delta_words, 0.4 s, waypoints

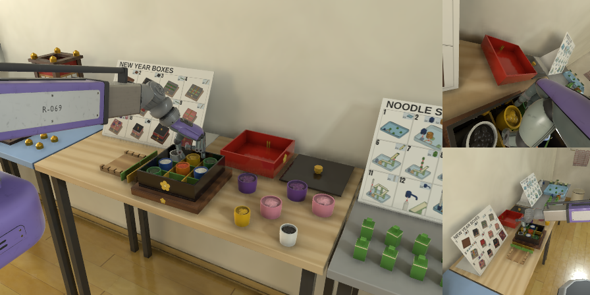R -89 545 1025, 1 100 -1, 100 -1 7, 26, tips 15 16 122, 15 79 123, 6 36 87, -9 32 78, -18 32 70. Base. Camera 619, 0 45 89, 100 0 0

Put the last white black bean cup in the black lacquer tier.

R right 11 up 35 near 15 cw 1 open 1t500499500i500501500m500500500r500500500l500500500 B500500500
